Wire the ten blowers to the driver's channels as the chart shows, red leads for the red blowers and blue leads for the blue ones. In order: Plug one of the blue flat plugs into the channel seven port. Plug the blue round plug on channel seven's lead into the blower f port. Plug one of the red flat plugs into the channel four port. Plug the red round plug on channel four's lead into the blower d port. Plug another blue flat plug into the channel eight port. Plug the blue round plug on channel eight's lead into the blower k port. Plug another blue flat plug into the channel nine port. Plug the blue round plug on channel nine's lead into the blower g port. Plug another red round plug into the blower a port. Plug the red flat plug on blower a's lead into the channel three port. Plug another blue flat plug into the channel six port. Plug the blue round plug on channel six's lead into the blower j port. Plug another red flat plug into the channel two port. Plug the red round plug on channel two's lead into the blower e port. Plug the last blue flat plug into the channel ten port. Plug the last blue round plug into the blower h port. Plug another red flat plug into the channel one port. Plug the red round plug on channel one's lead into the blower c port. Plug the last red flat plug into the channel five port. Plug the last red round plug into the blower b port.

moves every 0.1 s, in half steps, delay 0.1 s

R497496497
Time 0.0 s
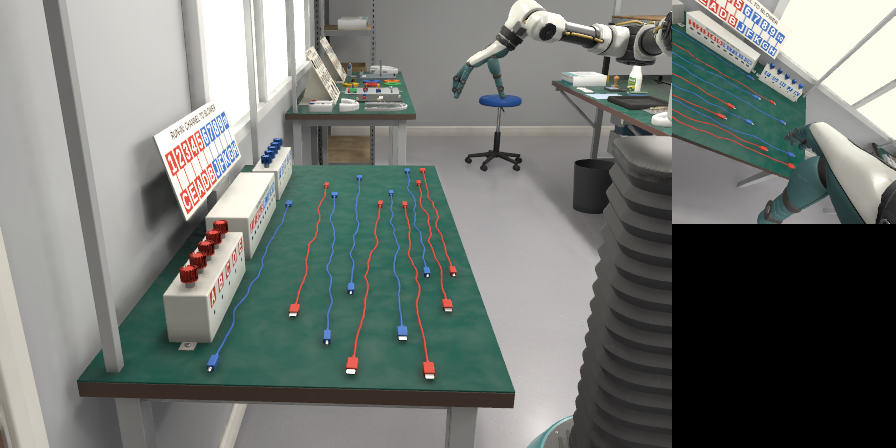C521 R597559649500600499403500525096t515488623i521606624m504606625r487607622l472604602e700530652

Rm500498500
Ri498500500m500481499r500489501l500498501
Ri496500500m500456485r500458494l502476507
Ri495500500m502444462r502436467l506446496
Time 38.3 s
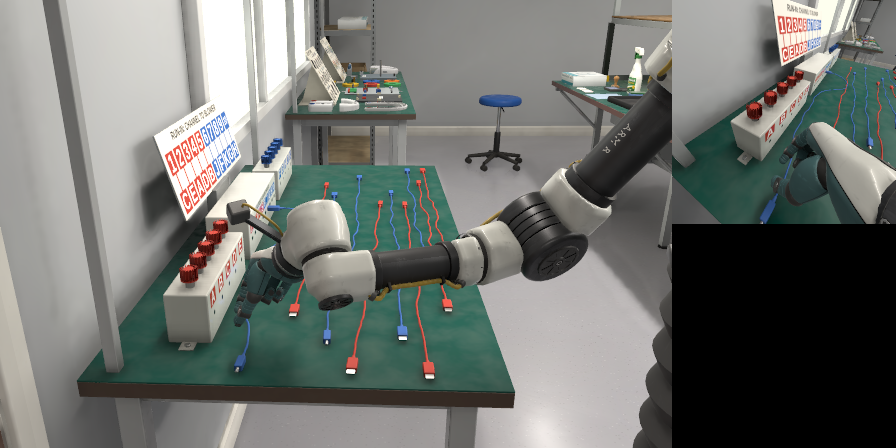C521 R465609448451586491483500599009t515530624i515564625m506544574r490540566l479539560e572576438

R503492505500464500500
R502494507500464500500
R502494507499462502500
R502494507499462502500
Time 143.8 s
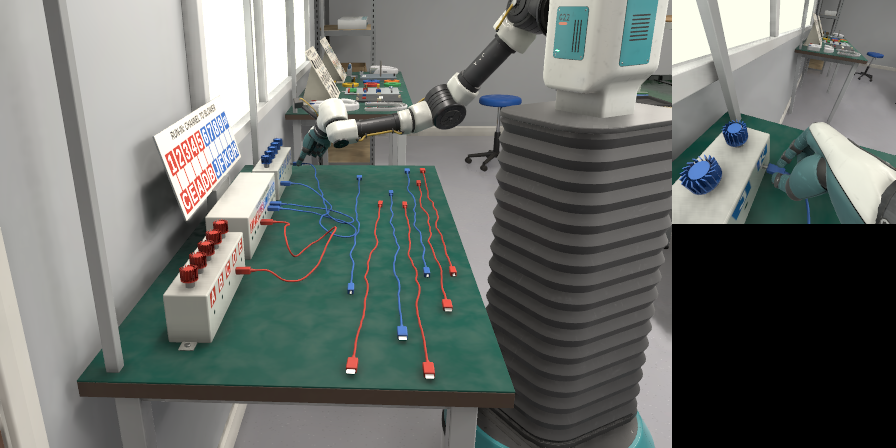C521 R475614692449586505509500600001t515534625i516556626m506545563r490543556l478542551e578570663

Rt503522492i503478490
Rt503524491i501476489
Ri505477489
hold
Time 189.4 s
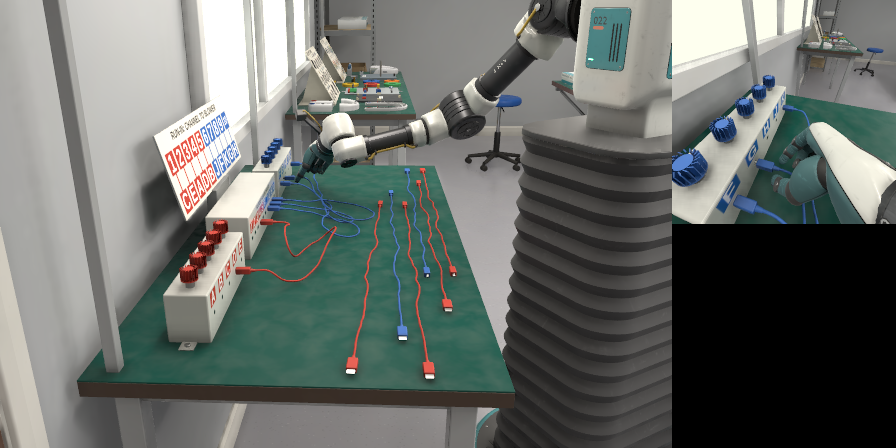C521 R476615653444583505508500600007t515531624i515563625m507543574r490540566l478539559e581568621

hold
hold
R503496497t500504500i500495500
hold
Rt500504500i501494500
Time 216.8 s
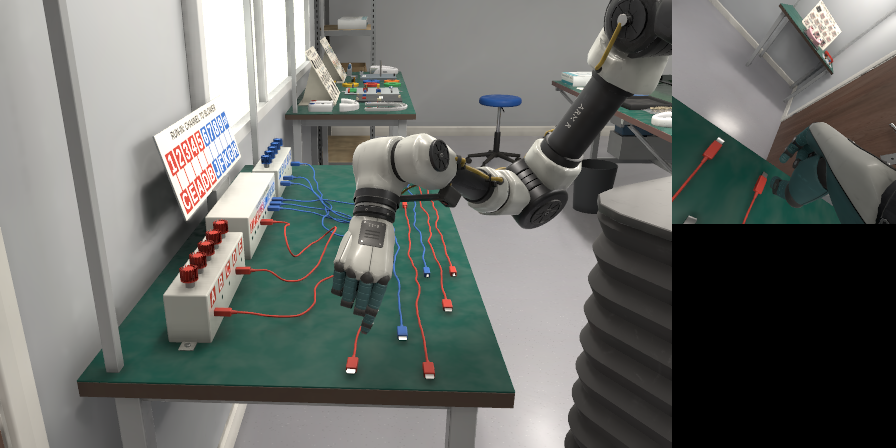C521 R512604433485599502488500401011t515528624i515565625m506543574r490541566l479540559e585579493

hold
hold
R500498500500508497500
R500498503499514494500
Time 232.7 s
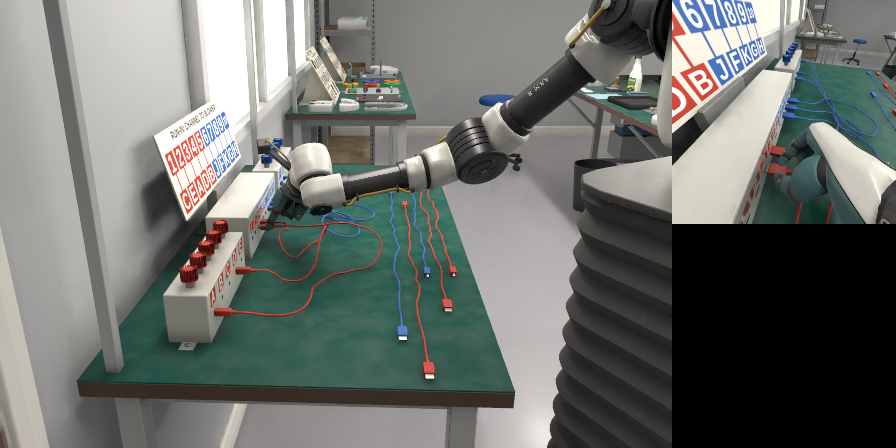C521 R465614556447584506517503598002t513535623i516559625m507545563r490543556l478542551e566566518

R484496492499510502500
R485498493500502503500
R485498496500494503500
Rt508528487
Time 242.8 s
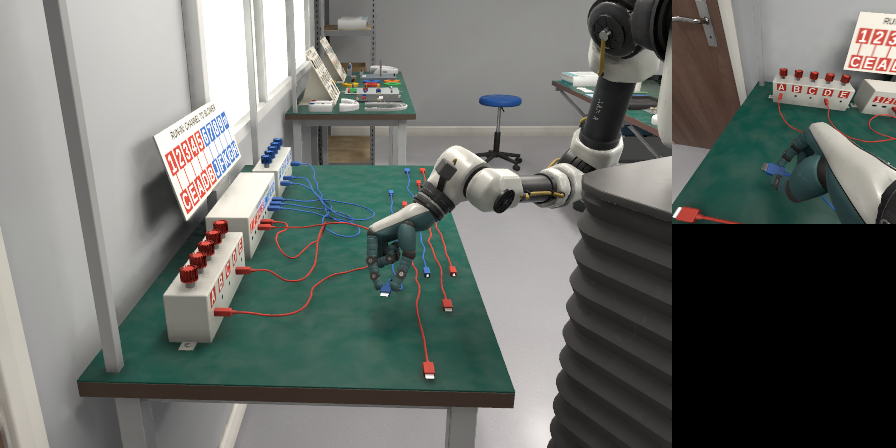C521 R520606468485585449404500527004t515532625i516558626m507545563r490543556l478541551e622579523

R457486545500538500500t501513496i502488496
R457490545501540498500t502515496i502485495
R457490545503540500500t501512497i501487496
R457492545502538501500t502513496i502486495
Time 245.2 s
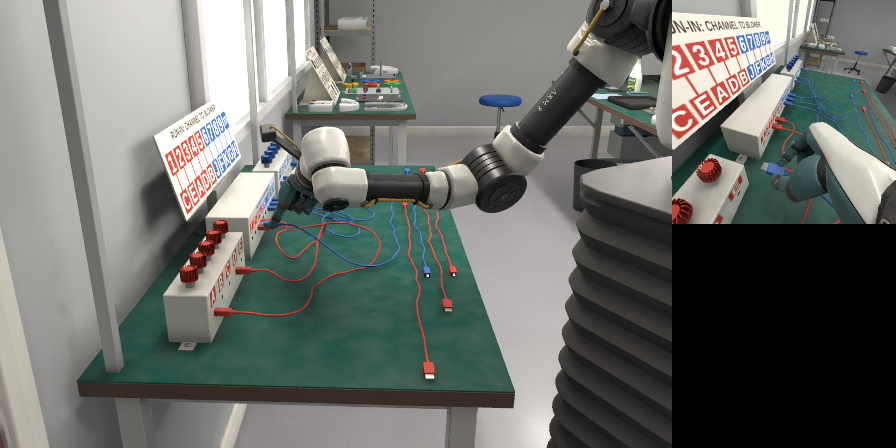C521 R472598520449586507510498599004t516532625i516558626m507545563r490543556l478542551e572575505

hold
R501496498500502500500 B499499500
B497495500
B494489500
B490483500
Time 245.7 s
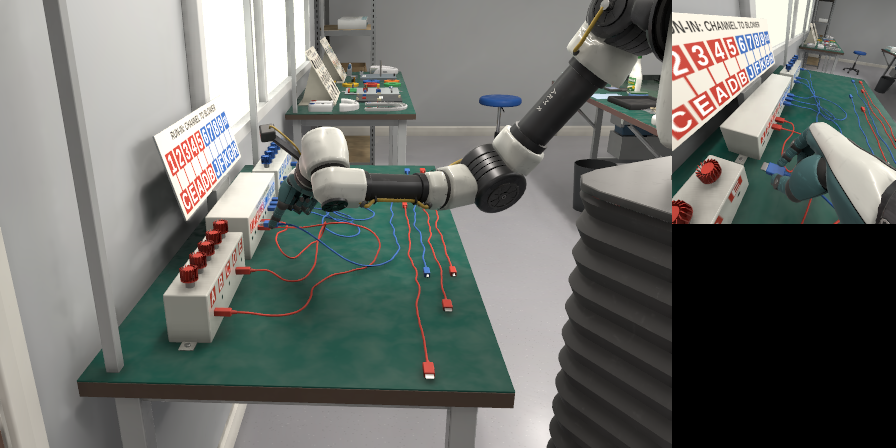C521 R472598520449586507511498599004t516532625i516558626m507545563r490543556l478542551e572575506

B487477499
B484473499
B482469499
B480466500
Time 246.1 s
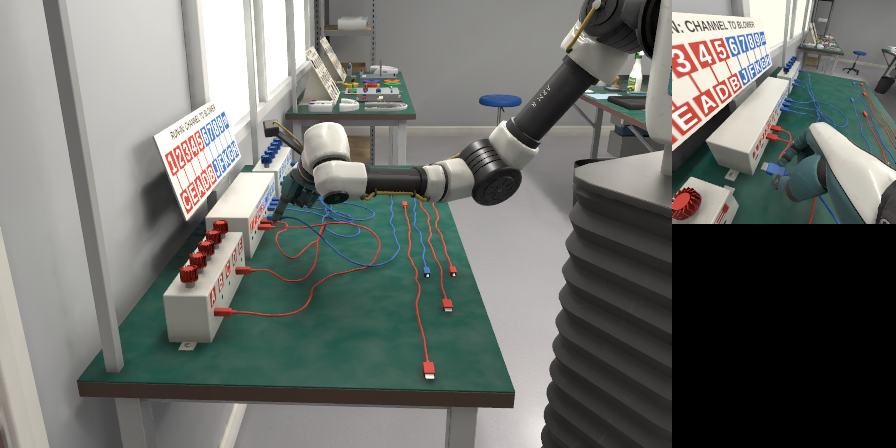C521 R473599531449586507511499599004t516532625i516558626m507545563r490543556l478542551e572575517

B479464500
B478463499
B477463499
B478463499
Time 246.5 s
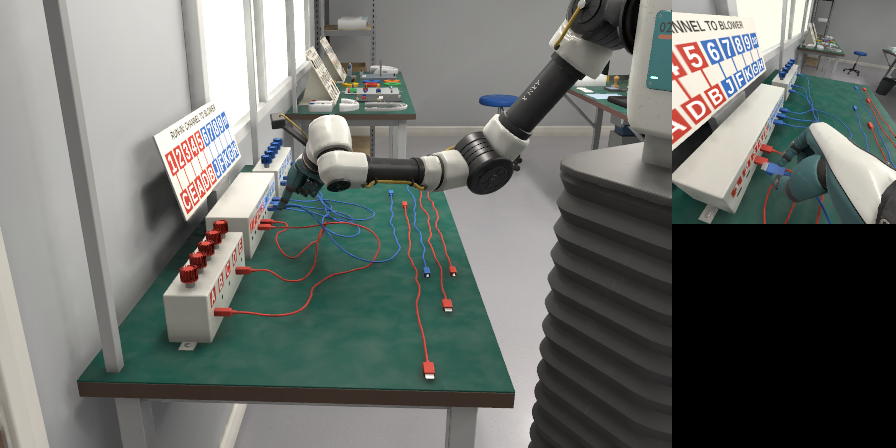C521 R474598549449586507511498599004t516532625i516558626m507545563r490543556l478542551e574575534

B479464500
B480466500
B482470499
B484473499
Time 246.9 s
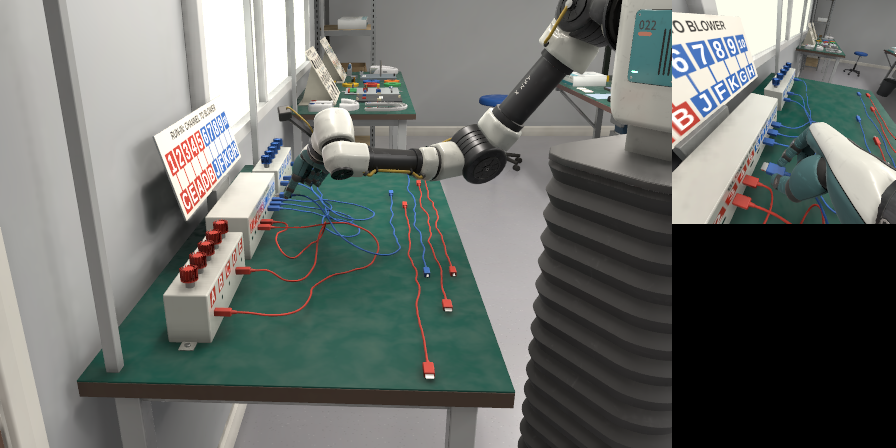C521 R476599568449586507511499599004t516532625i516558626m507545563r490543556l478542551e575575552

B487477500
B490483500
B493489500
B497495500
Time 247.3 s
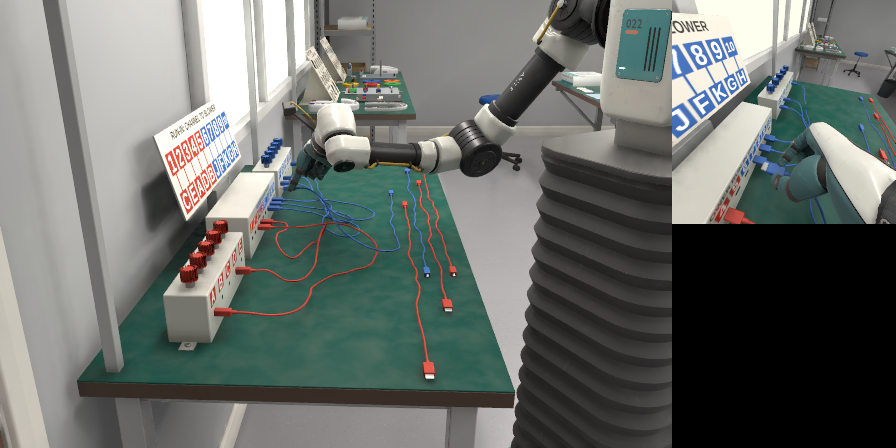C521 R477598580449586507512499599004t516532625i516558626m507545563r490543556l478542551e577575564

hold
hold
hold
hold
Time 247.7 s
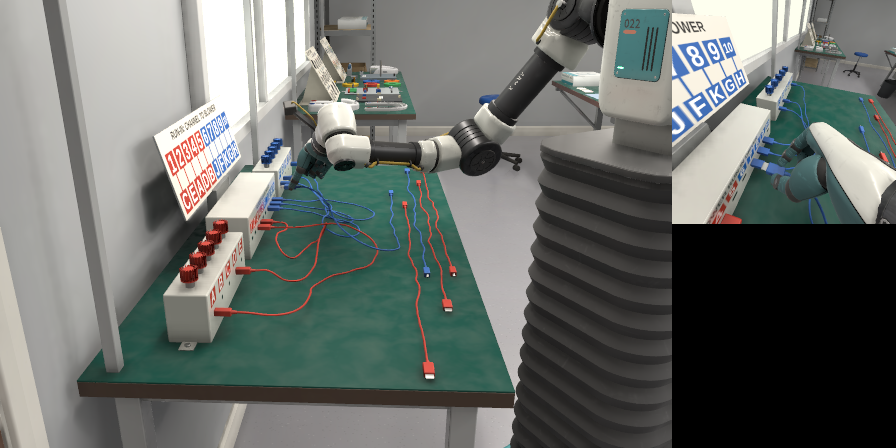C521 R477598580449586507512498599004t516532625i516558626m507545563r490543556l478542551e577575565

hold
hold
hold
hold
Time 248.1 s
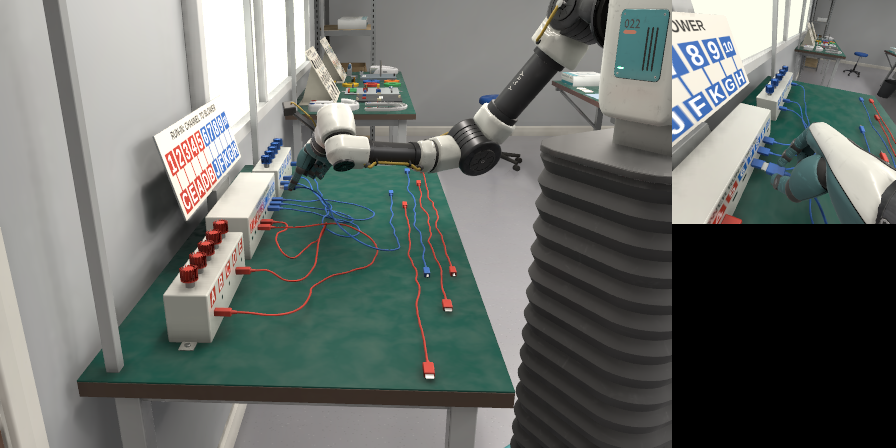C521 R477599581449586507512499599004t516532625i516558626m507545563r490543556l478542551e577575565

R500510497503498500500
R495526496504496498500
R488542495504494498500
R483546496
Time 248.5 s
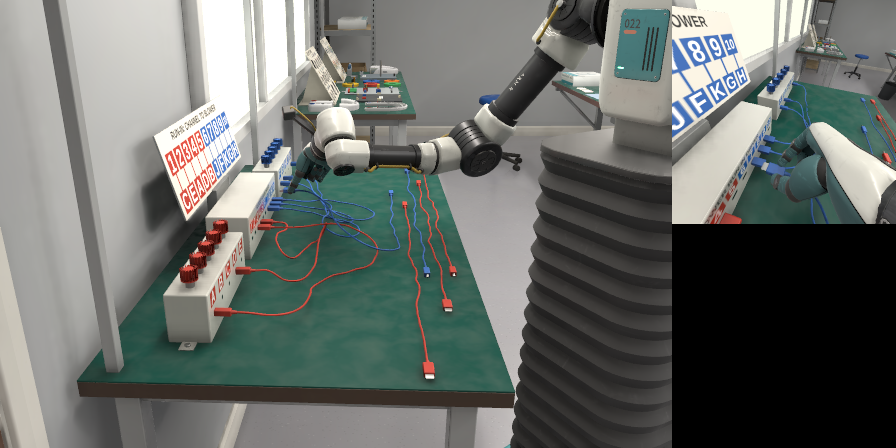C521 R477601580450586508510497599004t516532625i516558626m507545563r490543556l478542551e577576564

R478544498503498500500t500514496i502486496
R477536499t500512496i502487496
R483524499
R490514499t502515495i503485494
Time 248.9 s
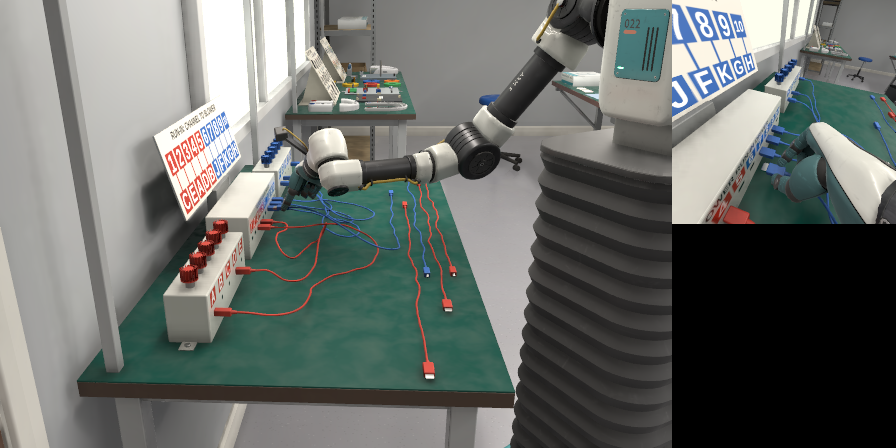C521 R472611580450586508508495600004t515532625i516558626m507545563r490543556l478542551e574575559

R497506500t501512496i502487495
hold
Ri502488496
hold
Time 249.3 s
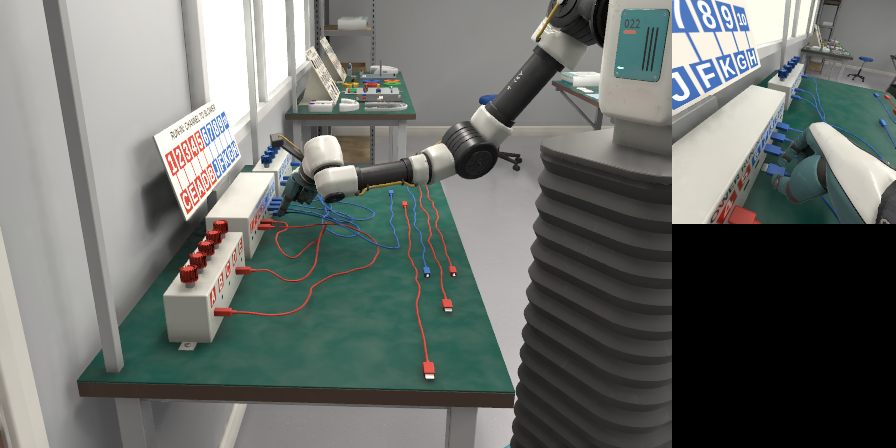C521 R470614580450586509508495600004t515532625i516558626m507545563r490543556l478542551e573575557

hold
hold
R503494500
R504492501
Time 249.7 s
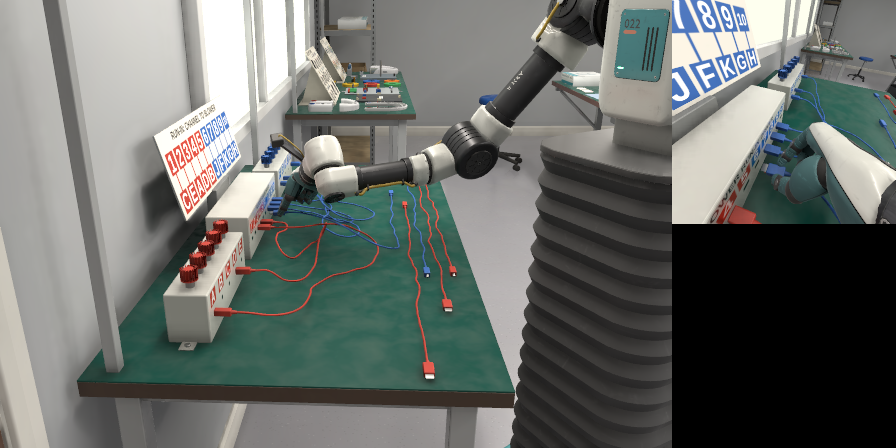C521 R470614580450586509508495600004t515532624i516558626m507545563r490543556l478542551e573575557

hold
Rt502513497
hold
hold
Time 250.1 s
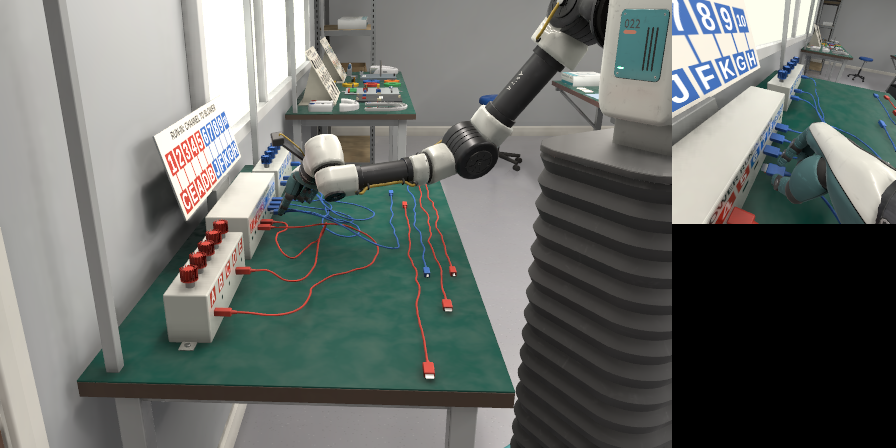C521 R470613581450586509508495600004t515532624i517558626m507545563r490543556l478542551e573575558

R501500498497506503500
R500502497496512507500
R495500496498510506500
R493496499
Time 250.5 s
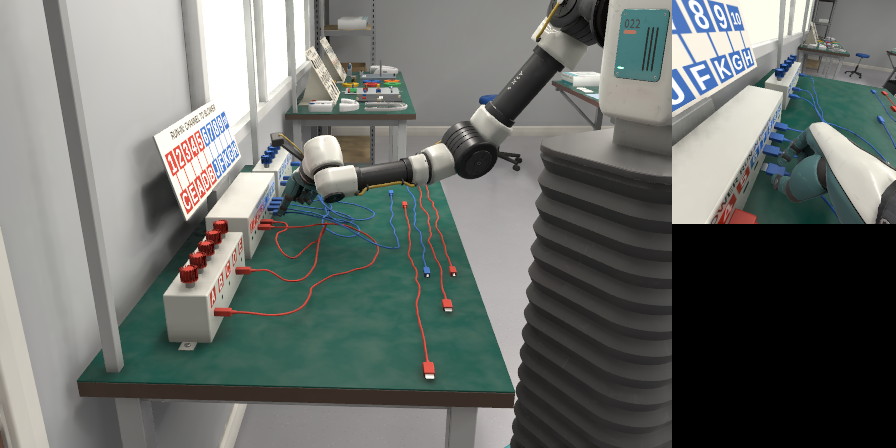C521 R470614581449585509513497599004t515532625i516558626m507545563r490543556l478542551e572575557

R492494501
R492496501
R490494499497504500500
R491494498494508501500
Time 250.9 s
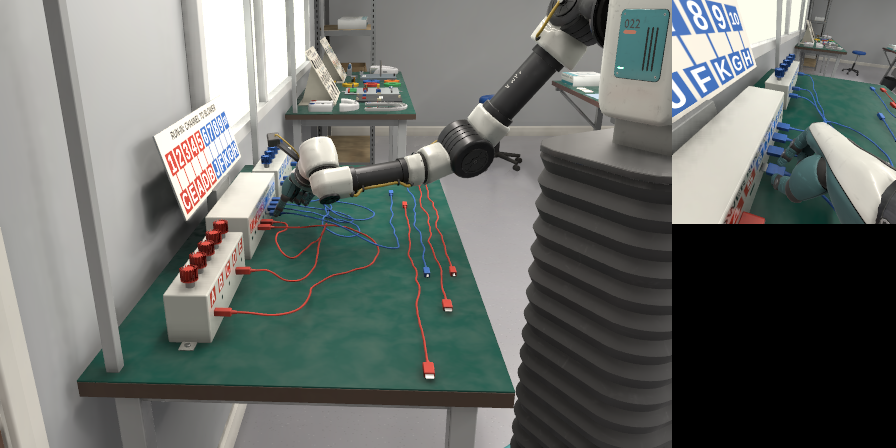C521 R468614581448585510514497599004t515532625i516558626m507545563r490543556l478542551e570573555

Rt503513496i501486495
R497496497t504516495i502484494
Rt505518494i503482493
Rt505520493i504480492
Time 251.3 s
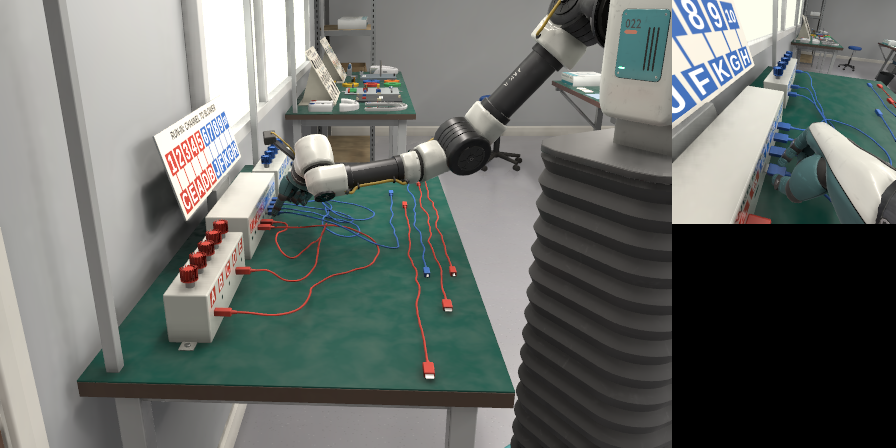C521 R467614580448585510518500598004t514532625i516558626m507545563r490543556l478542551e568572554

Rt506525490i505475488
R494498501497500500500t506532486i506468483
R492498501494500501500i505467482
R488496498496504502500t507532485
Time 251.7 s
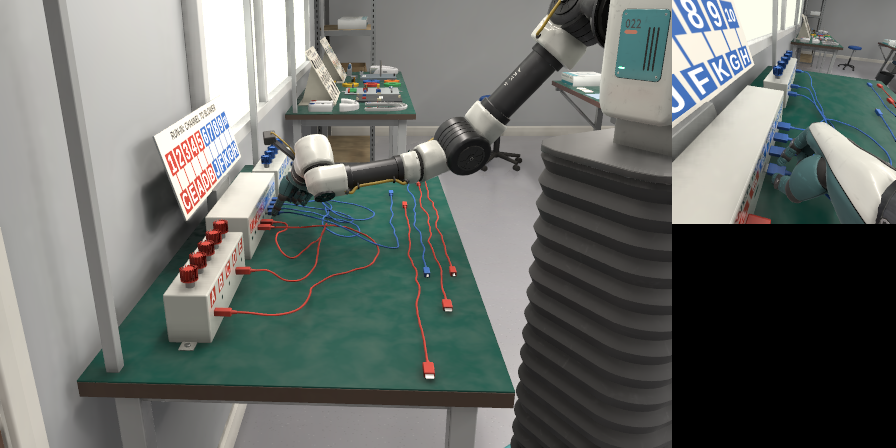C521 R467614580449585509518500598003t515533624i516558626m507545563r490543556l478542551e567572554

R485496496496508502500i507468483
R484496494499512502500
R484496494499510502500
R484496497499502502500
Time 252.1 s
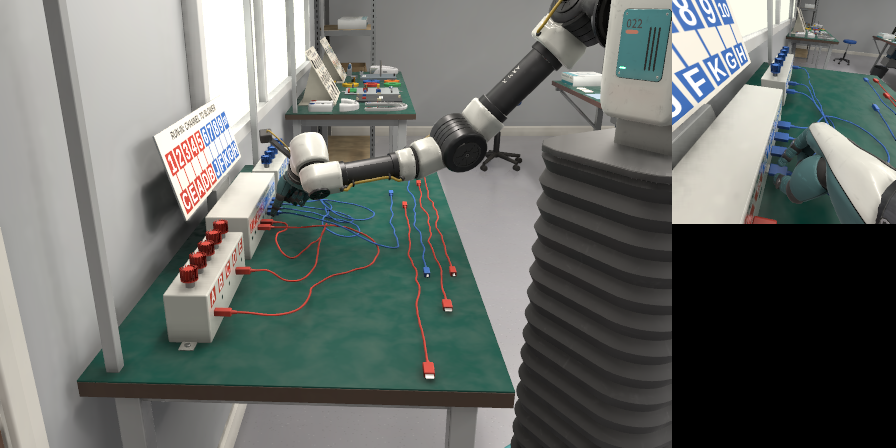C521 R466614580449586510524503597002t512534624i516558626m507545563r490543556l478542551e564569552

R486498498499496502500
R487498500500494503500t511530487
hold
hold
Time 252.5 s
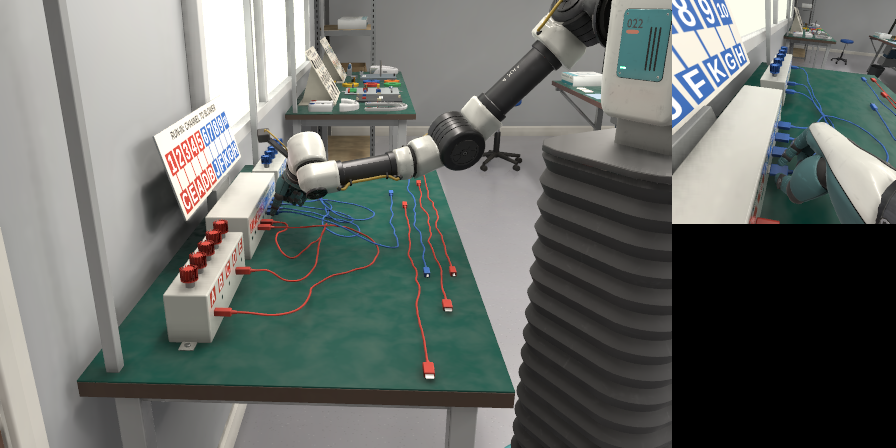C521 R465614581449586510524503597002t511535623i516559626m507545563r490543556l478542551e564569552

R497498497500502500500t512527489i506470486
R505498497500506500500t509519494i504479492
R507498498t502507498i501493498
Rt497500500i499501500
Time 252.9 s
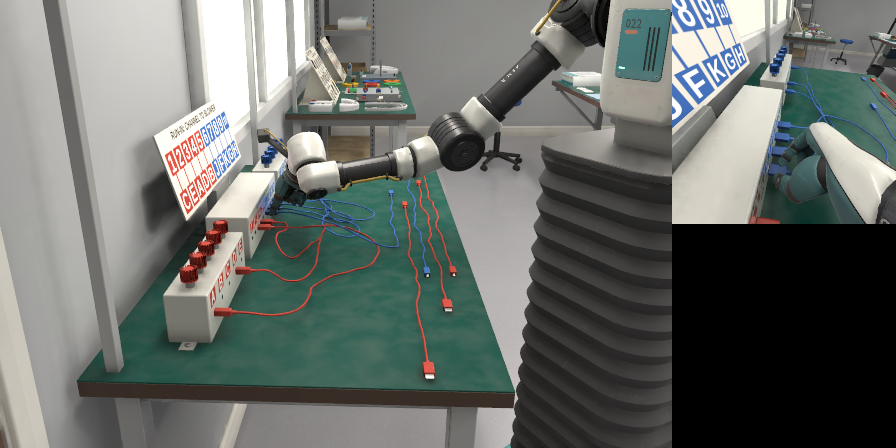C521 R466614580449586511525503597003t514534624i517558626m507545563r490543556l478542551e564569552

Rt496498499i497503499
Rt498496499i498505499
Rt501495499i499506499m500498503r500500503l500499504
Rt503496501i500504500m500497505r500499504l500499503
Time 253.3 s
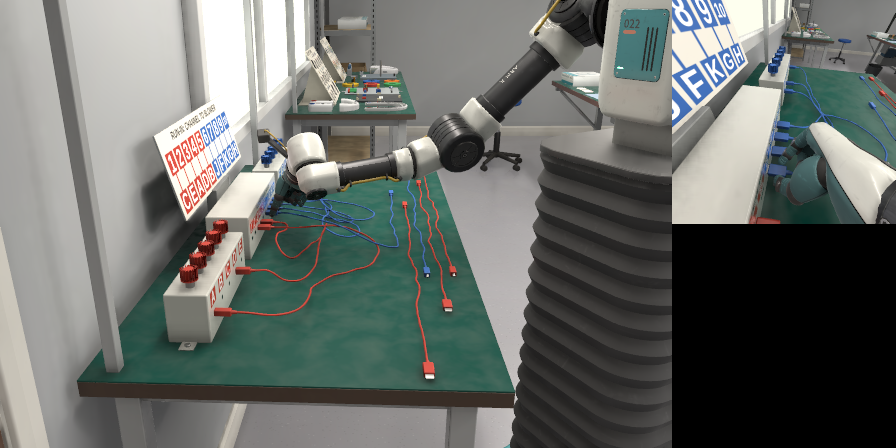C521 R466614580449585511526503597007t511531624i515562626m507545563r490543556l478542551e564569552

Rt503499501i500501500m500500506r500498507l501498506
Rm500500504l500500503
R511496499r500500503l500500503
R521496500500496500500m499500502r500500502l500500502
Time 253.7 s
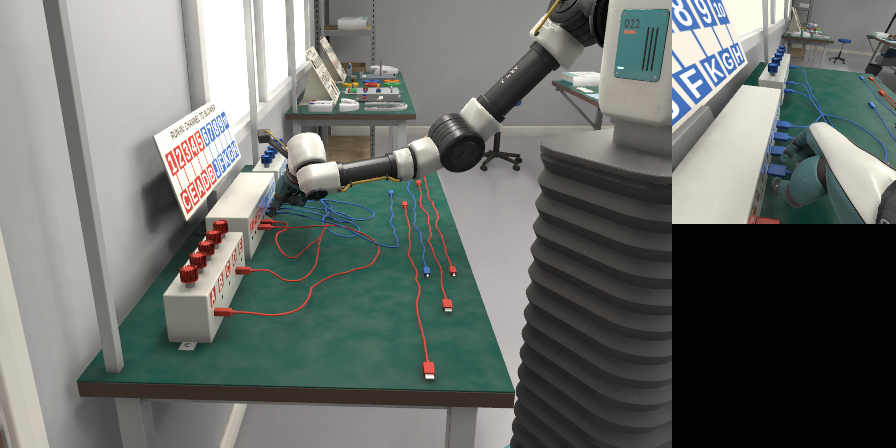C521 R466614580449585511526503597011t514528624i515564625m507544569r490541562l478540556e564569552

R524498499502490501500m499500502r500500502
R523500498503484505500m500500502
R517502498505480507500m500500502l501500501
R513502500503480505500m500500502r500499501
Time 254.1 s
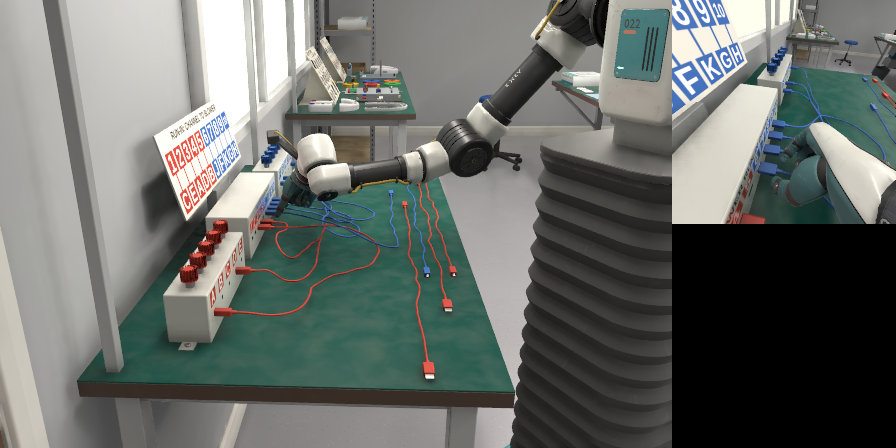C521 R470614580447585509519502598010t514529624i515565625m506543571r490541565l478540558e571574556

R508500499502484504500m500500502
R506500499502488504500m500500502l500499501
hold
hold
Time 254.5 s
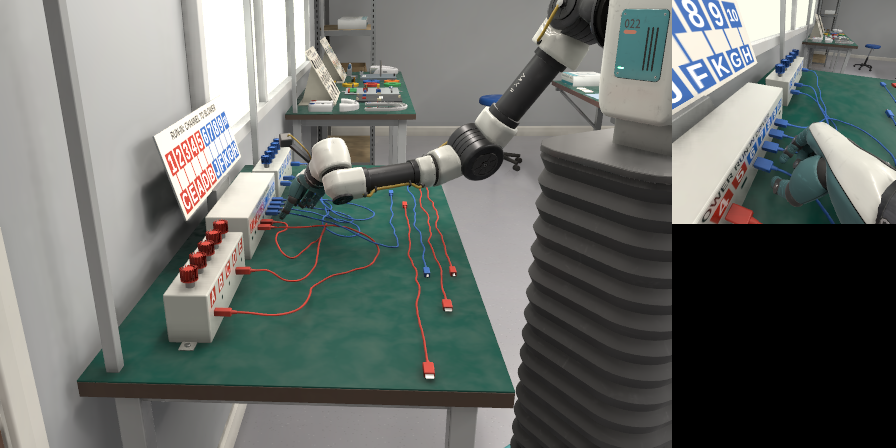C521 R471615580444583504507501600010t514529624i515565625m506543573r490540566l479539559e577577561

Rm500501501
Rt500505500i500495500
hold
Rt501505500i501495500
Rt501505500i501495500
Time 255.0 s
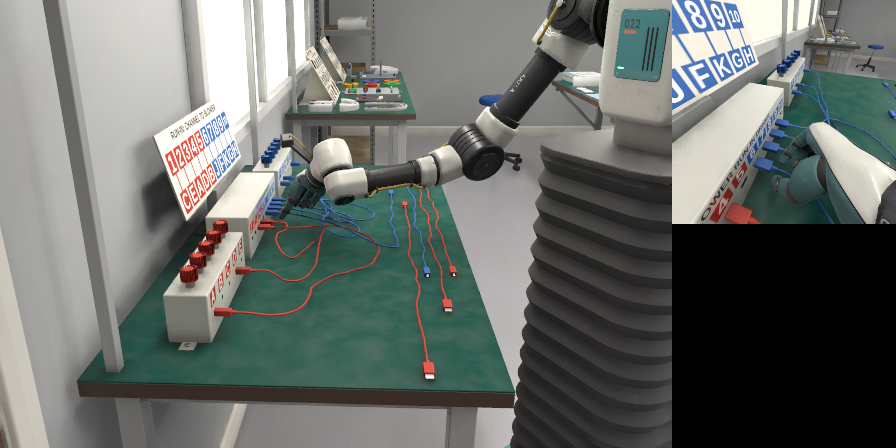C521 R471615580444583503507500600006t514532624i515562626m506544574r490540566l478539560e577577561

Ri500495500
Rt500504500i500495500
Rt500504500i501494500
Rt500505500i501494500
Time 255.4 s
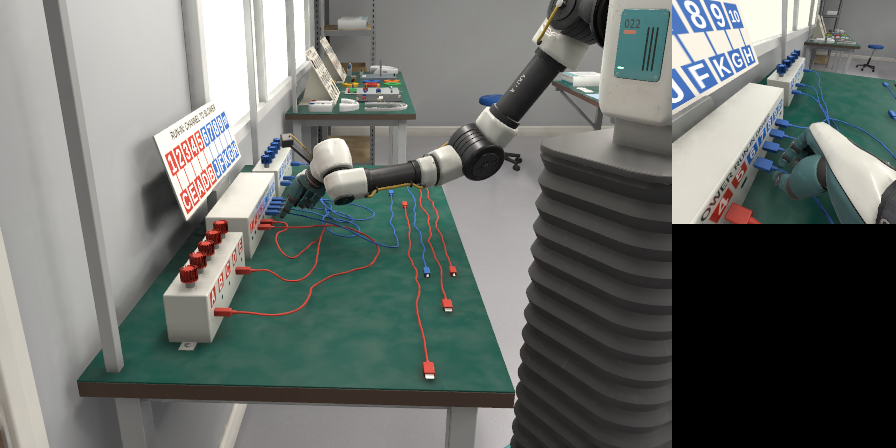C521 R471615580444583504507500600000t515537624i516556626m506544574r490540566l478539560e577577561

Rt500505500i501494499
Rt500506500i501493498
Rt500507499i500497499
Rt500507498i501493498m500500499
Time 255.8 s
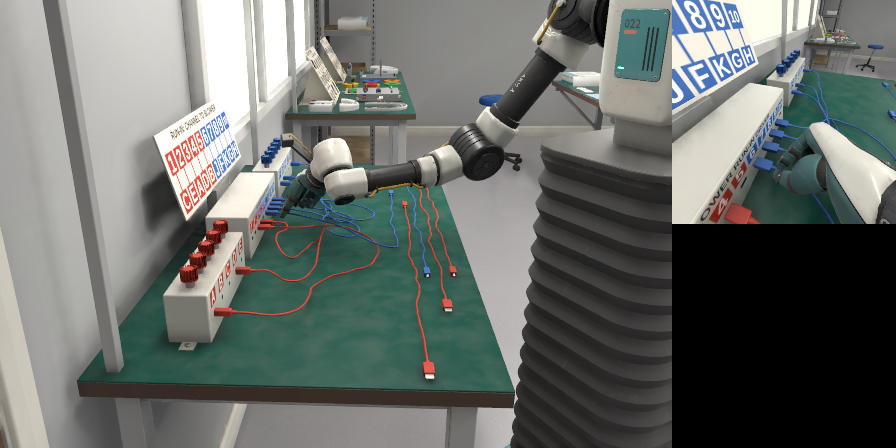C521 R471615580444583504507500600000t515539625i517553626m506544574r490540566l478539560e577577561

Rt501511496i502488496m500500497r500500497l501500498
R500496497t502515494i503484494
R493496496t501517493i503483493m500500497r500500497l501501497
R488494495m500500497r500500497l501501497
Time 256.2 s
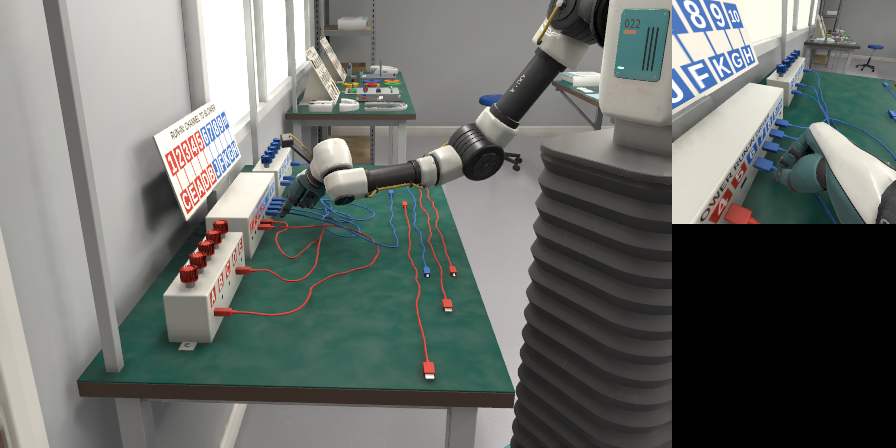C521 R471616580444583504507500600000t516541625i517552626m506544572r490540564l479539558e577577561

R485494496m500500497r500500497
R483494496m500500497r500500497l500500498
R480494493m500500497r500500497l500500498
R482494493i502483493m500500497l500500498
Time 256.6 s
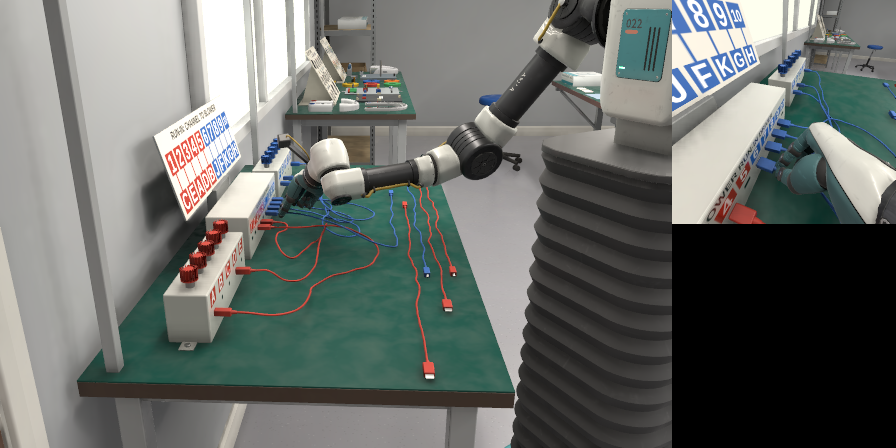C521 R470616580444583504507500600000t513543624i518552626m506544568r490540561l479540555e575576559

Rm500500497r500501497l500501498
R485494493m500500497l500501498
hold
Rm500501498r499501499l500501499
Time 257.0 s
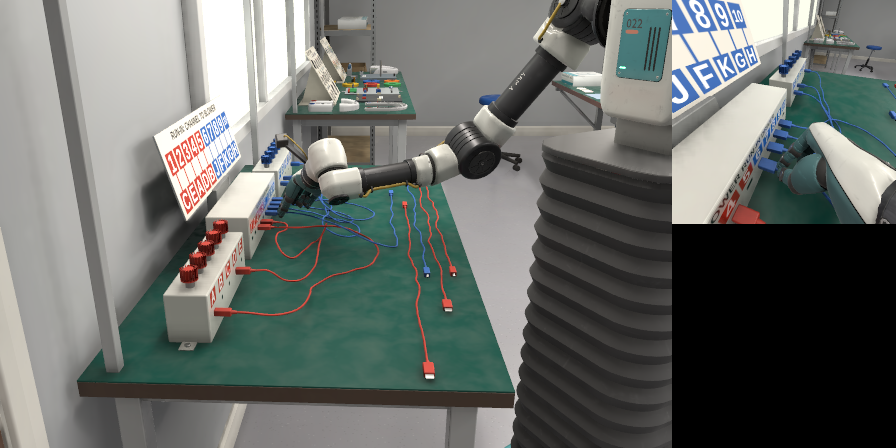C521 R469615580444583504508500600000t511544623i516552626m506544565r490541557l479540552e574575558

R491496495t506511497i503485494l500501499
R503496497t505510497r500502499
R507496498t505507498i502488496m500500501r500501500
Rt504499499i500496498m500499505r500500503l500500502
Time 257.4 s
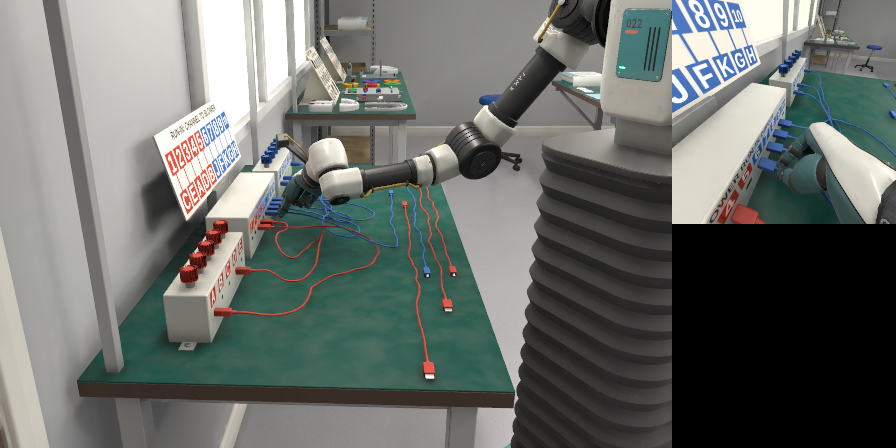C521 R470615580444583504507500600000t512545623i518552626m506545563r490542556l478542551e575576559

Rt503490501i498506500m500499509r500498508l501497505
R503496497t503488501i498511500m500501508l501498508
Rt504489501i497514499m500500506
Ri498512497m500499504r500500502
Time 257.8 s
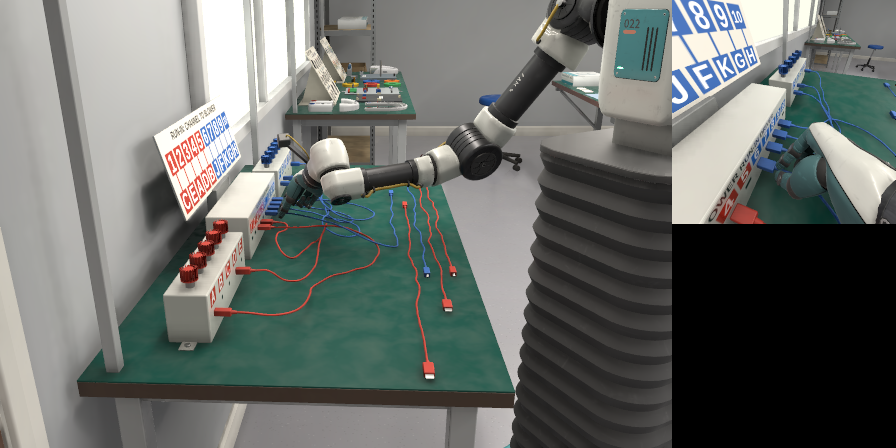C521 R470615580444582504507500600000t514536624i517555627m506544571r490540563l479539556e576576560

Rt500498500i499505499m500499501r500500502l500500501
Ri500500501m500500501
hold
Ri500497500
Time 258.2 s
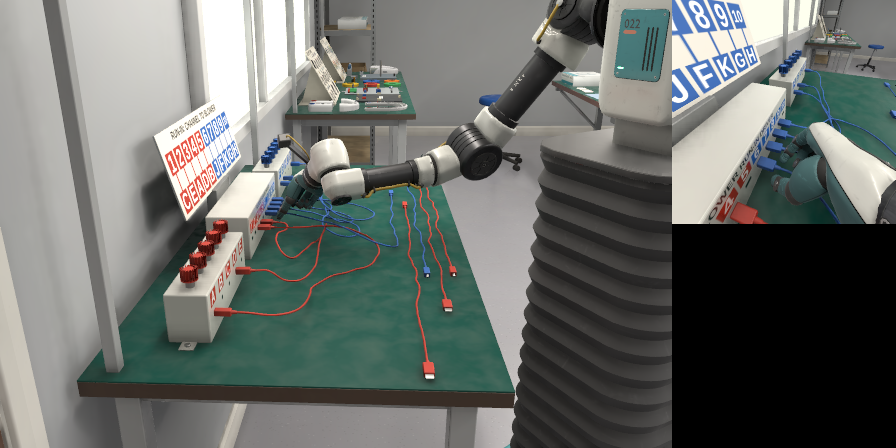C521 R470615580444583503507500600008t515531624i515565625m507544574r490540565l479539559e576576560

hold
Ri500499500
hold
R504490498
R507480498
R514466499501498498500
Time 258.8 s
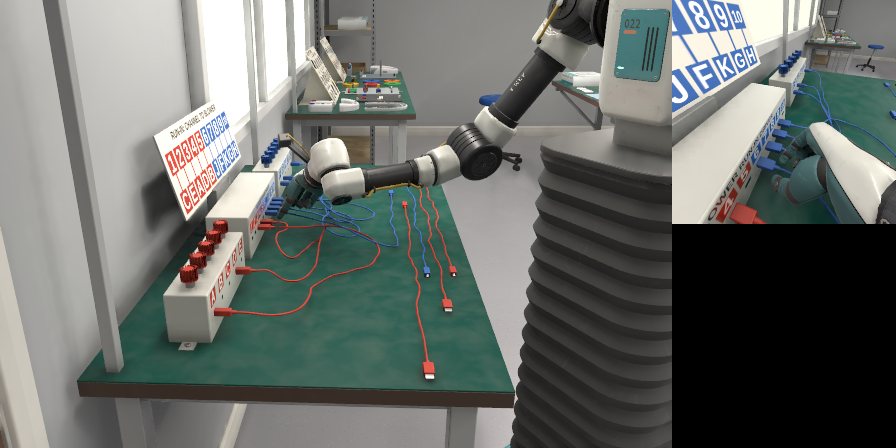C521 R470615580444583504507500600007t515531624i515562626m507544574r490540566l479539559e576576560

R521450500501494496500
R533448498501486490500t501498500i500502500
R541456498498478483500
R545470496500472479500t500499500
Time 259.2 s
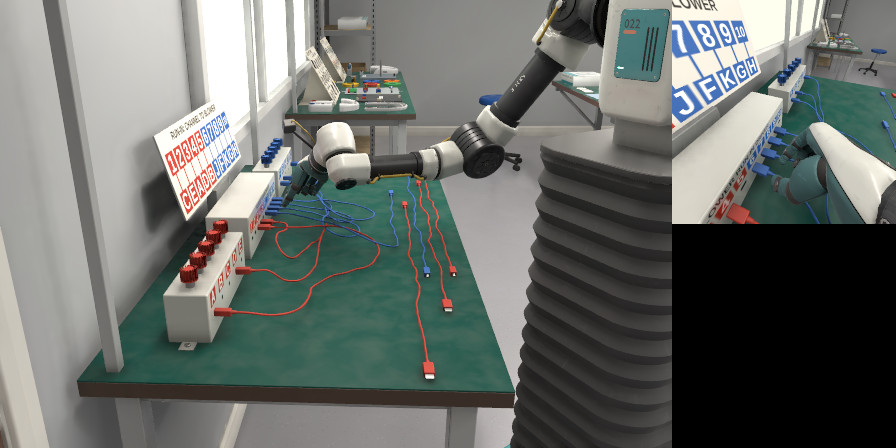C521 R474607580447584501502500600008t515531624i515563626m507544574r490540566l479539559e579576566

R544482495502470478500
R544490495504470477500
R541494495504468477500
R539496494505468478500
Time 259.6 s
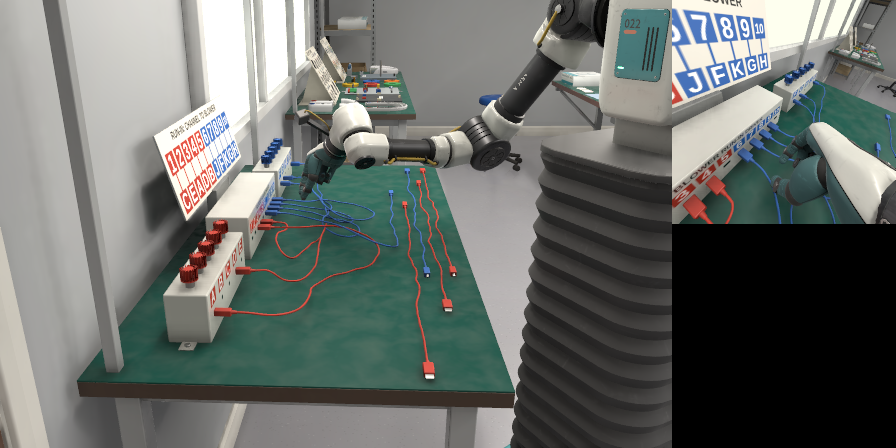C521 R484603579462592492480500598009t515529624i515564625m507544574r490540566l479539559e585575577

R539500494508470478500
R539500494509470479500
R539500494509470479500
R539500494509470479500
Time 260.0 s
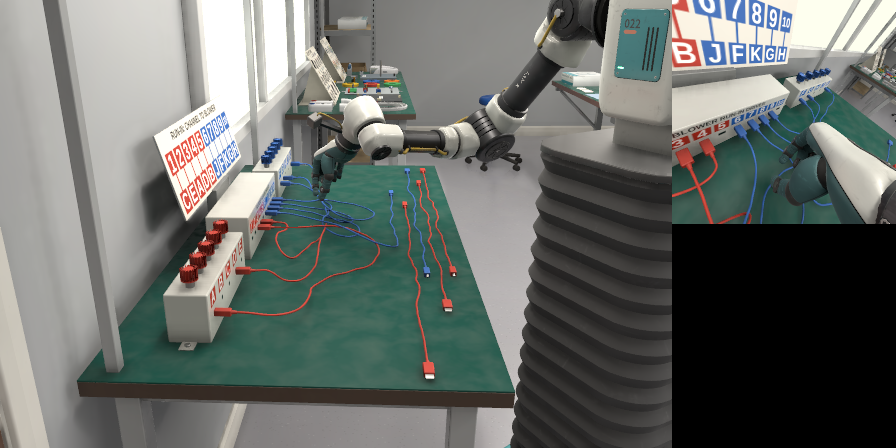C521 R493604577479597490459500591009t515530624i515564625m507544574r490540566l479539559e589572585

R539500494511470481500
R540500492514468480500
R539500491515468482500
R539500491514470483500
